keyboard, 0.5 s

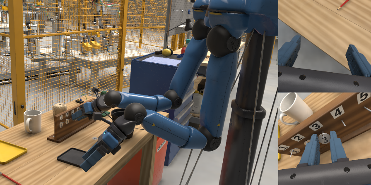R -252 541 1334, -75 57 32, 57 32 76, 24. L -133 512 883, -66 71 -24, -10 24 97, 94. Base. Camera 635, 2 29 96, 100 -8 0

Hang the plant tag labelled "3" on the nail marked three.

R> z16
